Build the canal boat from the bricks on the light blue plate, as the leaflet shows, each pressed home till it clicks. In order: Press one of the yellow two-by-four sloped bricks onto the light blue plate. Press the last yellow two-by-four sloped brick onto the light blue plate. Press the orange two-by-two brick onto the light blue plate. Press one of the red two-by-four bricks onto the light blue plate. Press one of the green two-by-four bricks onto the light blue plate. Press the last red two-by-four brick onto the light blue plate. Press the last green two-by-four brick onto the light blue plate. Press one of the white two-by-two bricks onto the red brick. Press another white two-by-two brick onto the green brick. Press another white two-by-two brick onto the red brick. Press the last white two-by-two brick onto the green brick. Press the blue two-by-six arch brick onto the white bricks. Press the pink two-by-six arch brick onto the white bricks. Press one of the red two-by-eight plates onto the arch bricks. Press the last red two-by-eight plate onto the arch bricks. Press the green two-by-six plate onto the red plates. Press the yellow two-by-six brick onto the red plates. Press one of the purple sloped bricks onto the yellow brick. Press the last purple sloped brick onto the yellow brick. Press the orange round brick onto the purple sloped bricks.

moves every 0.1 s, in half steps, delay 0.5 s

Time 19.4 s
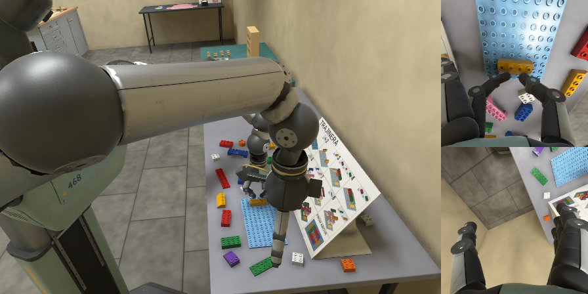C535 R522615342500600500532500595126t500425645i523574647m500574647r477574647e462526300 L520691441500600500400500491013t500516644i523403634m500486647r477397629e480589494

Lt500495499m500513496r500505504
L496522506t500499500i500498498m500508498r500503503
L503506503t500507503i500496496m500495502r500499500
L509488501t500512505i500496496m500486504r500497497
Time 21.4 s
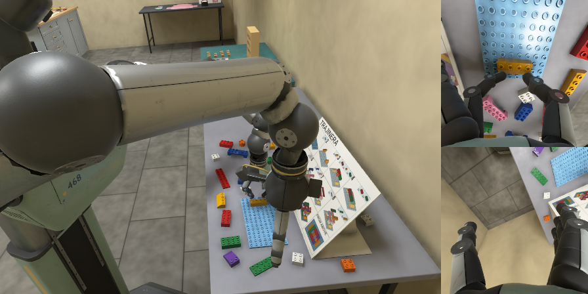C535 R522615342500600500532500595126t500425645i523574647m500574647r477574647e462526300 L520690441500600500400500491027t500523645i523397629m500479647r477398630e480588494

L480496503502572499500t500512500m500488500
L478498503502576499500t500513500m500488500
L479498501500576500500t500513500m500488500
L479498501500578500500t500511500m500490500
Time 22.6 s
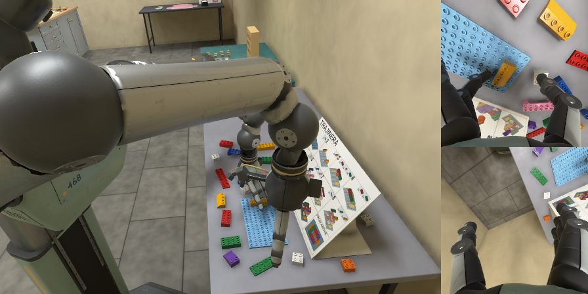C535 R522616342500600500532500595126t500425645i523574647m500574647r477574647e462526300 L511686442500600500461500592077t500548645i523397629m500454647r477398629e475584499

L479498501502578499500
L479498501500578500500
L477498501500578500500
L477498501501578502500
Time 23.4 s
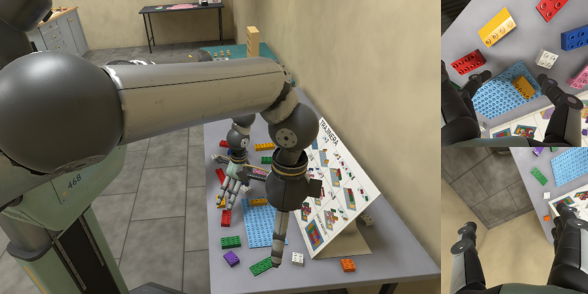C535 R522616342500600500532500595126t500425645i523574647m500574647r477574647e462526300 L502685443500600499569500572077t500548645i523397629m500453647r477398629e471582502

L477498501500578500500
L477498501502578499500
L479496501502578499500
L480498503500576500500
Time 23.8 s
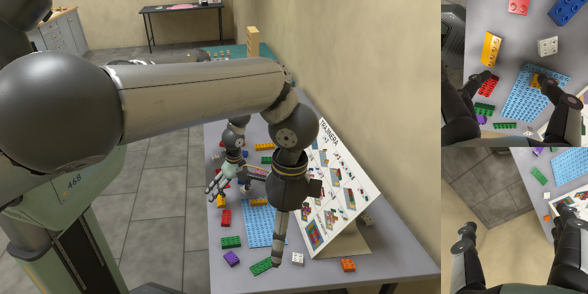C535 R522616342500600500532500595126t500425645i523574647m500574647r477574647e462526300 L498685443500600499598501522077t500548645i523397629m500453647r477398629e469581503

L477498501500578500500
L477498501501576502500
L479498501501578502500
L479498501500576500500
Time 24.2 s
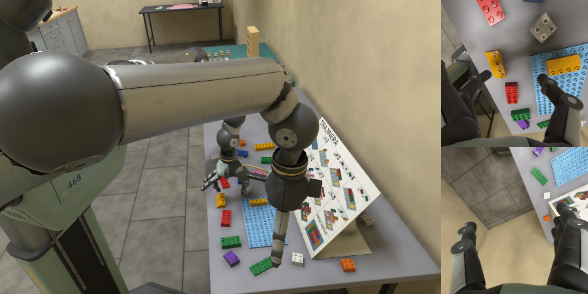C535 R522616342500600500532500595126t500425645i523574647m500574647r477574647e462526300 L494685444500600500593500464077t500548645i523397629m500453647r477398629e467580504

L479500501500570500500
L482504502502562499500
L487514500500540500500
L492522501500524500500
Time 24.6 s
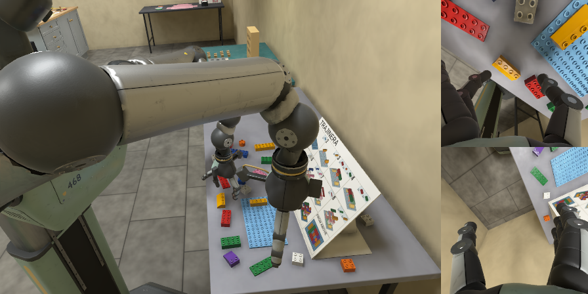C535 R522615342500600500532500595126t500425645i523574647m500574647r477574647e462526300 L489685444499600500551501414077t500548645i523397629m500453647r477398629e466579505

L496516499
hold
hold
hold
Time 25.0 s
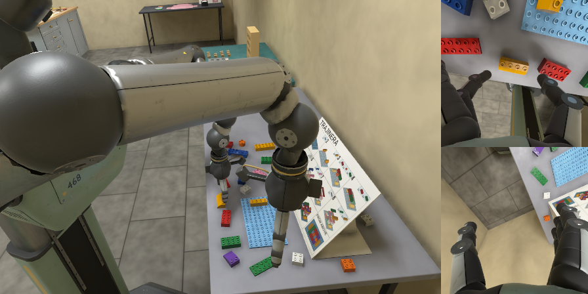C535 R522615342500600500532500595126t500425645i523574647m500574647r477574647e462526300 L486686445500600501512501401077t500548645i523397629m500453647r477398629e465579506

hold
L496514501
L494530502499502498500t500498500m500501500
L494534500t500494500m500505500e510508492
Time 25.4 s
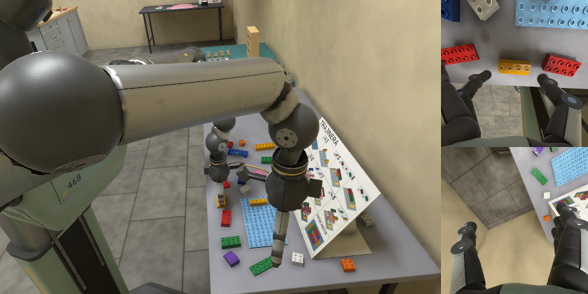C535 R522616342500600500532500595126t500425645i523574647m500574647r477574647e462526300 L485689445499600501505501400077t500548645i523397629m500453647r477398629e465580505

L496528499t500491500m500508500
L499514498t500489500m500511500
Lt500489500m500511500
Lt500498500i500501501m500505499
Lt500488498i500504504m500520496r500504503
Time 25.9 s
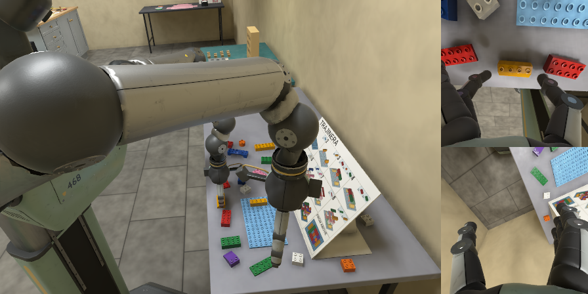C535 R522616342500600500532500595126t500425645i523574647m500574647r477574647e462526300 L484693445500600500505500400076t500548645i523397629m500454647r477398629e466582505

Lt500478495i500506505m500535489r500506505
Lt500472492i500506505m500541485r500506505
L497494499i500506505m500540486r500506505
L499476498500498500500t500470492i500506505m500542485r500506505
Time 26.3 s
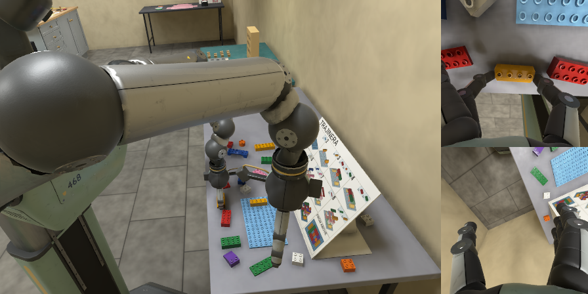C535 R522616342500600500532500595126t500425645i523574647m500574647r477574647e462526300 L485696445500600500505500400060t500539645i523397629m500461647r477398629e467582504

L503458495500494500500i500507505r500507505
L513454481500482500500r500507504
L528458463500466500500r500507504
L542472448500450500500i500504503r500507504
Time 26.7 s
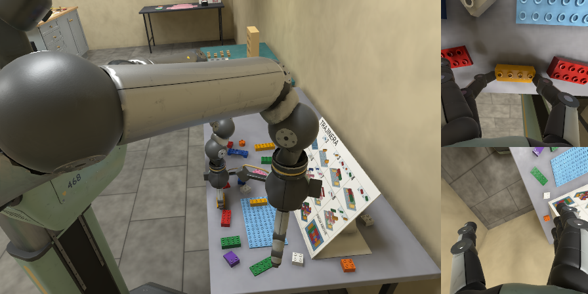C535 R522616342500600500532500595126t500425645i523574647m500574647r477574647e462526300 L484696445500600500505500400057t500538645i523403634m500464646r477403634e467582504

L552486441500440500500i500505503r500507504
L554494435502436499500i500503502r500507504
L551496437502436499500
L552496436499434498500e559520444
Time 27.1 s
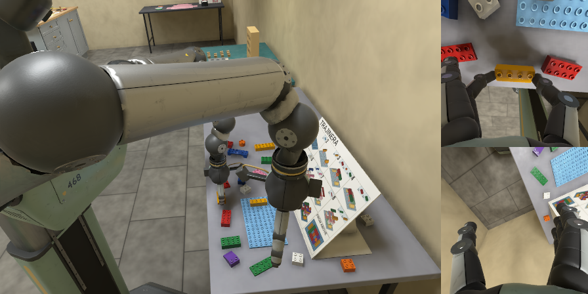C535 R522615343500600500532500595126t500425645i523574647m500574647r477574647e462526300 L487688442500600500515500401057t500538645i523410639m500464646r477412640e468581503

L551498437499436498500e559508442
L551500437500436500500e563494435
L551502439500436500500e558490434
L555500437499436498500e553490432
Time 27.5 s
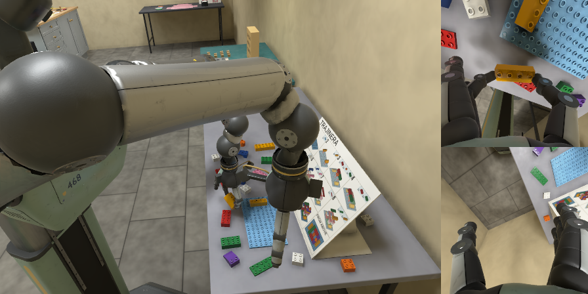C535 R523616342500600500532500595126t500425645i523574647m500574647r477574647e462526300 L498686430500600501556501417057t500538645i523414642m500464646r477419644e481588493

L552502436499436498500e549490431
L545504445499442498500e539494439
L537508454500452500500
L523516469500468500500
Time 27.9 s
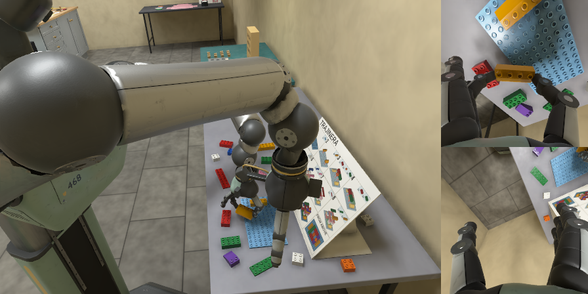C535 R522615342500600500532500595126t500425645i523574647m500574647r477574647e462526300 L510686416499600501588501453057t500538645i523414642m500464646r477421645e494588480

L511522484499482498500
L503514495
hold
hold
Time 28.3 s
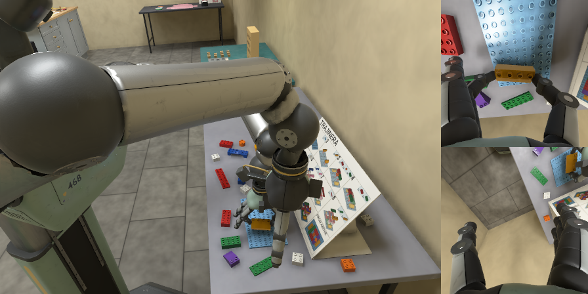C535 R523616342500600500532500595126t500425645i523574647m500574647r477574647e462526300 L521687403500600500600500496057t500538645i523414642m500464646r477421645e503587466

hold
hold
hold
L496506499
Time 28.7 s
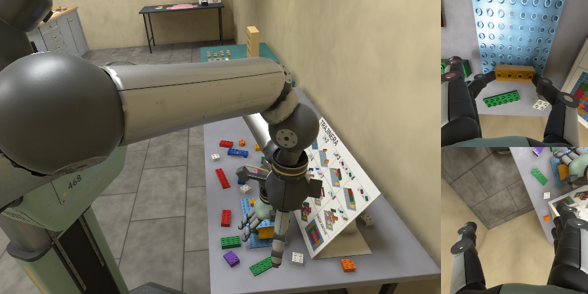C535 R522616343500600500532500595126t500425645i523574647m500574647r477574647e462526300 L524691400500600500600500508057t500538645i523414642m500464646r477421645e503589464

L494512500
L496510499
L497506499
hold
hold
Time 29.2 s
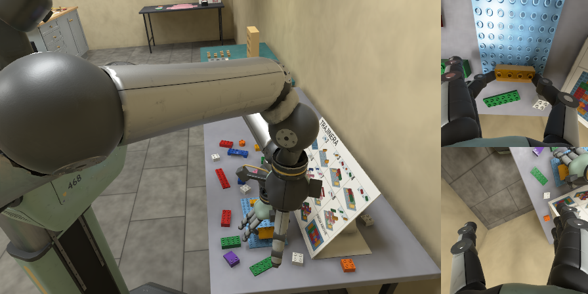C535 R522616342500600500532500595126t500425645i523574647m500574647r477574647e462526300 L524692400500600500600500508057t500538645i523414642m500464646r477421645e503589464

hold
hold
hold
L498496501
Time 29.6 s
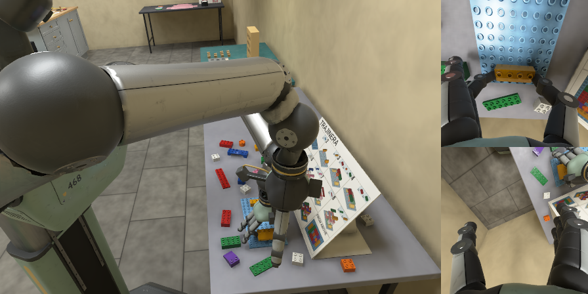C535 R522616342500600500532500595126t500425645i523574647m500574647r477574647e462526300 L523694400500600500600500508057t500538645i523414642m500464646r477421645e503590464

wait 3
L497500499
L497502499
L497504499
L497506499
L496510501
L492516503
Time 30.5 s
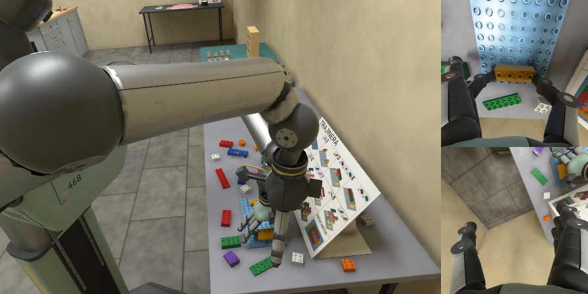C535 R522616342500600500532500595126t500425645i523574647m500574647r477574647e462526300 L523694400500600500600500508057t500538645i523414642m500464646r477421645e503590464

L491522505
L491526505
L491526505
hold
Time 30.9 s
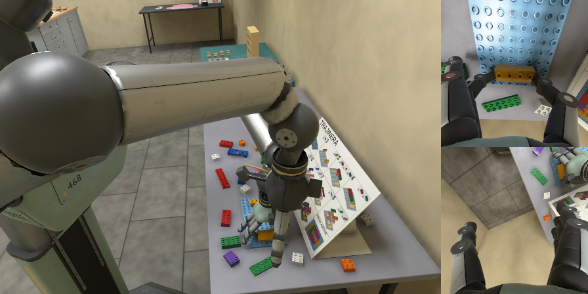C535 R522615342500600500532500595126t500425645i523574647m500574647r477574647e462526300 L523695400500600500600500508057t500538644i523414642m500463646r477421645e503591463

hold
L492512503t500485497m500523495
L494504502t500499500m500500501
L496502501t500501500
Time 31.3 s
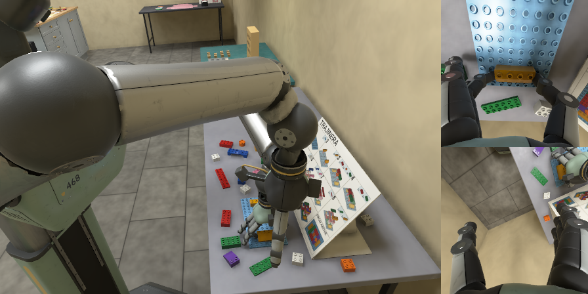C535 R522615342500600500532500595126t500425645i523574647m500574647r477574647e462526300 L523696400501600500600499508057t500538644i523414642m500464645r477421645e503592464

L496500499m500500501
L496498499m500501500
Lt500501500m500499500
Lt500504500i500499499m500496500r500498499
Lt500508500i500492494m500491500r500488493
Lt500508500i500488491m500490500r500483489
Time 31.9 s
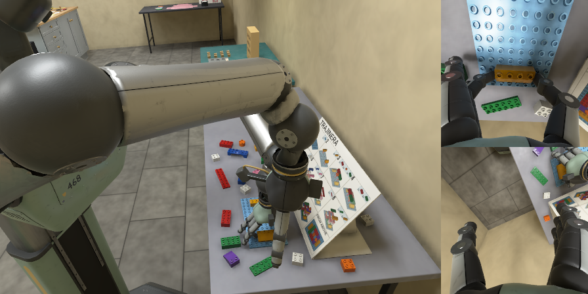C535 R523616342500600500532500595126t500425645i523574647m500574647r477574647e462526300 L523696401500600500600500508061t500540644i523414642m500462646r477421645e503592463

Lt500504500i500489492m500491500r500483489
L497494499i500491493m500498500r500494496
L497474499i500494495m500502500r500492494
L497454499500498500500
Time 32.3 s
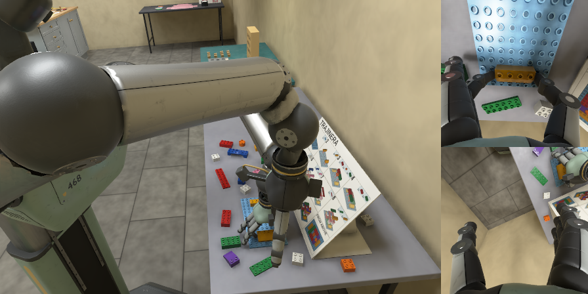C535 R522615342500600500532500595126t500425645i523574647m500574647r477574647e462526300 L523696401500600500600500508065t500543644i523413641m500460646r477420645e503592463

L497450499
L499458498i500499499r500498498e506470500
L499474498
Lr500499499
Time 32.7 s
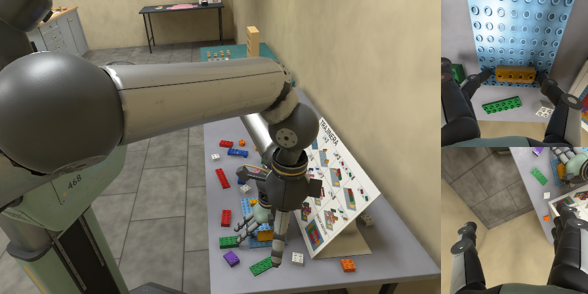C535 R522615342500600500532500595126t500425645i523574647m500574647r477574647e462526300 L523695401500600500600500508079t500548645i523401632m500452646r477404635e503591464

L496498499r500497497
hold
hold
B502504506
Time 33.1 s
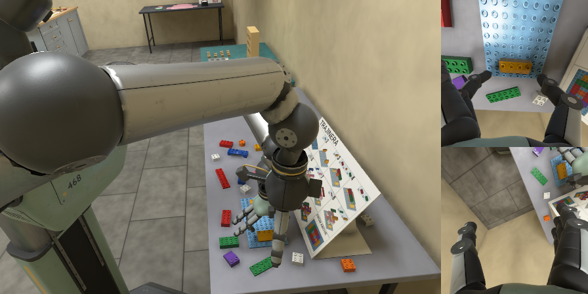C535 R522615342500600500532500595126t500425645i523574647m500574647r477574647e462526300 L523685401500600500600500508076t500548645i523398629m500454646r477399631e504585465

B505512517
L501500502 B508522529
B511530539
B514538550
B516545560
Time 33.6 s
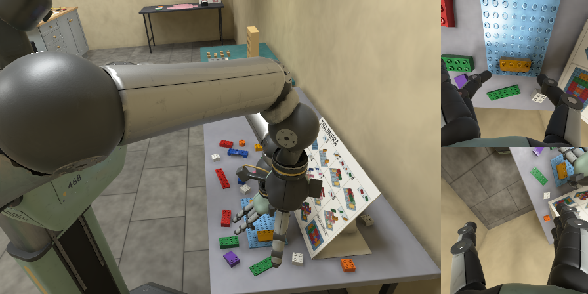C535 R522616343500600500532500595126t500425645i523574647m500574647r477574647e462526301 L523685401500600500600500509076t500548645i523398629m500454646r477399631e504585466

B517550566
B518555572
B519557575
B519559577
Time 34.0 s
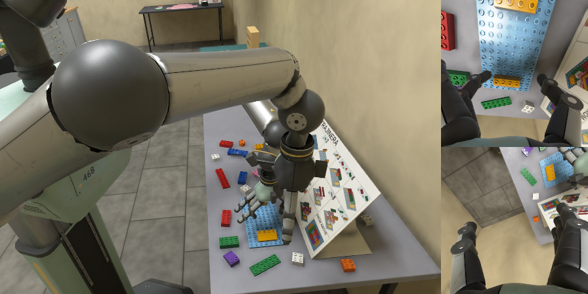C535 R532616364500600501523499597126t500425645i523574647m500574647r477574647e479526320 L527685422500600501598500518076t500548645i523398629m500454646r477399631e501585489

B519559578
B518556575
B518554573
B516549565
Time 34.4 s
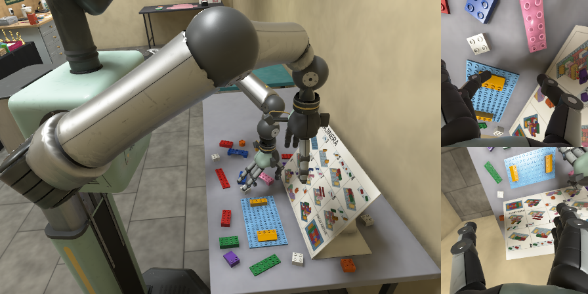C535 R546616412500600500502500600126t500425645i523574647m500574647r477574647e503526359 L529685468500600500593500538076t500548645i523398629m500454646r477399631e489585530

B515545560
B513538551
B511529540
B509521529
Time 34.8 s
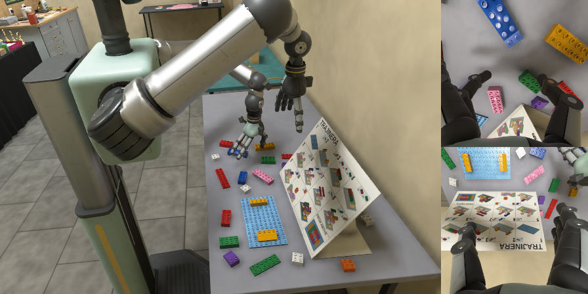C535 R548616470500600500479500598126t500425645i523574647m500574647r477574647e519525407 L519685520500600500581501558076t500548645i523398629m500454646r477399631e466585569

B505512516
hold
hold
hold
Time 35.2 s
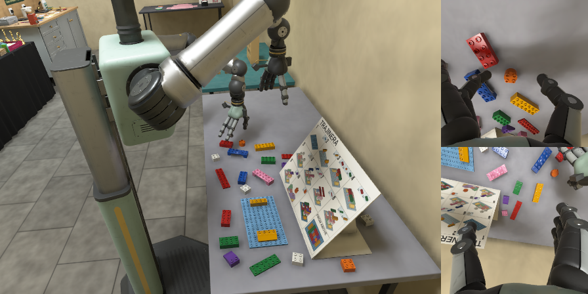C535 R541616511500600500463500593126t500425645i523574647m500574647r477574647e523525441 L504685556500600500570500571076t500548645i523398629m500454646r477399631e446585593

hold
hold
hold
hold
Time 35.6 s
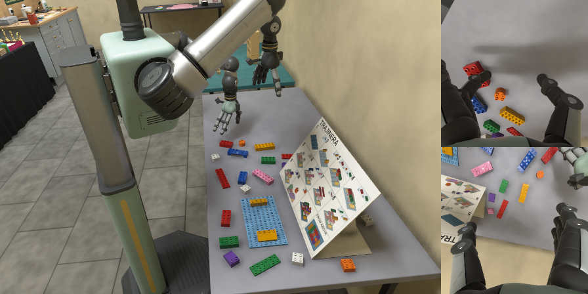C535 R539616521500600500459500591126t500425645i523574647m500574647r477574647e524525447 L500685563500600500567500574076t500548645i523398629m500454646r477399631e442585597

hold
hold
Ri500503499r500503499 L499498498
Ri500512495r500512495
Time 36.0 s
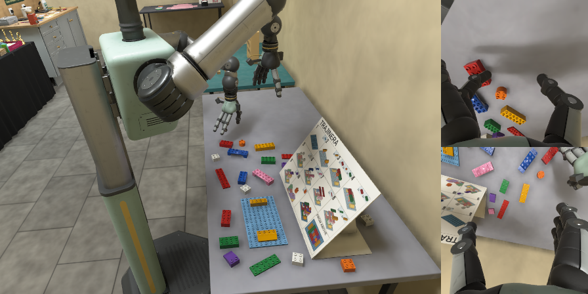C535 R539616520500600500459500591126t500425645i523574647m500574647r477574647e523526448 L500685563500600500567500574076t500548645i523398629m500454646r477399631e441585597

Ri500518491r500518491
Ri500518490r500518490
Ri500518487r500518487
hold
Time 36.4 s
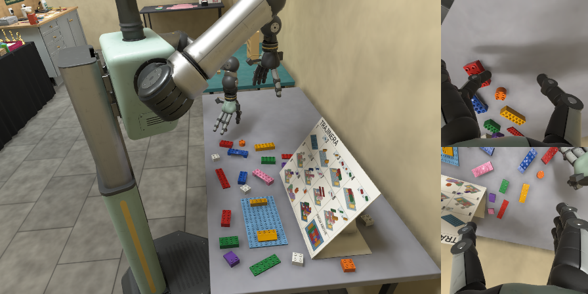C535 R539615520500600500459500591126t500425645i523574647m500574647r477574647e523526448 L500685563500600500567500574076t500548645i523398629m500454646r477399631e442585597

hold
Ri500503497r500503497
Rt500501500
R499504479500498500500t500504500m500496500
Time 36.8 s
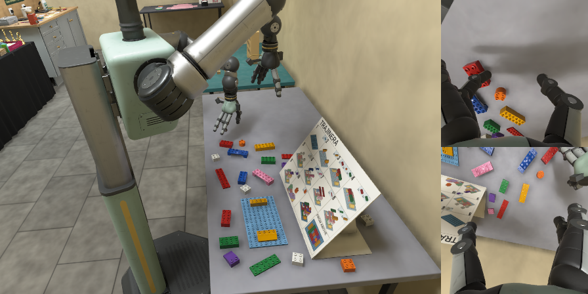C535 R539616520500600500459500591126t500425645i523593637m500574647r477593637e523526448 L500685564500600500567500574076t500548645i523398629m500454646r477399631e441585597

R501512451501494497500t500507500m500493500
R502522417501490497500t500510500m500490500
R504528387501488497500t500511500m500490500
R504532374503486497500t500509500m500490500e532500388
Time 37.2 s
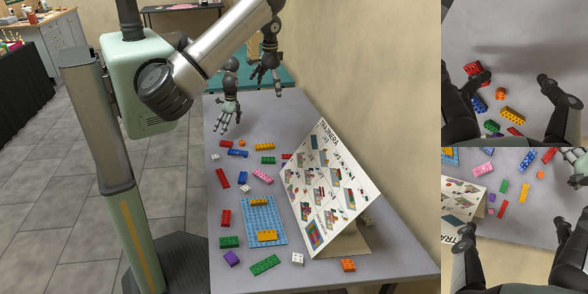C535 R539616520500600500459500591126t500425645i523602630m500574647r477602630e523526448 L500685563500600500567500574076t500548645i523398629m500454646r477399631e441585597

R504532372503484497500t500507499m500490499e525502384
R501534371501482497500t500506499m500489499e518508384
R503534370501480497500t500506500m500489500e511514382
R504534374503480495500t500507500m500489500e502520381
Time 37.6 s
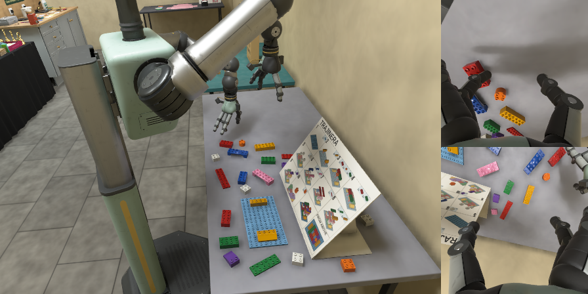C535 R539619508501600501454500589113t500433645i523602629m500564647r477602629e530526432 L500685564500600500567500574076t500548645i523398629m500454646r477399631e442585597

R504534374503482495500t500508500m500489500e496528379
R504534374503480497500t500509500m500489500e492552370
R506534374503480497500t500509500m500489500e482564363
R507536369503478497500t500509500m500495500e463570358
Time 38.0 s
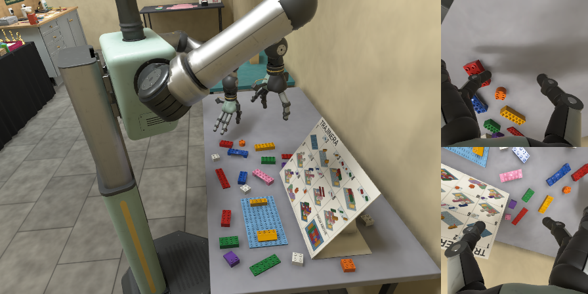C535 R541627480504600503443500582092t500442645i523602629m500551646r477602629e534527405 L500685563500600500567500574076t500548645i523398629m500454646r477399631e441585597

R508534371504478494500t500509500m500495500e446586358
R508534371504478494500t500508500m500496500
R506534374504476494500t500509500
R507536375505474496500t500500499m500499500
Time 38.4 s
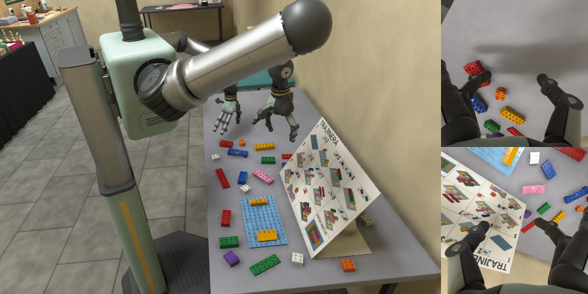C535 R542635453506600507431499573071t500450645i523602629m500538646r477602629e532537376 L500685563500600500567500574076t500548645i523398629m500454646r477399631e441585597

R507538375505474496500t500508498i500498502m500486497r500498502
R507536375505474496500t500502500i500501500m500499500r500501500e387588434 Le504502499
R507534375505474496500t500505500e400548453
R513540367505472496500m500506501e408514463
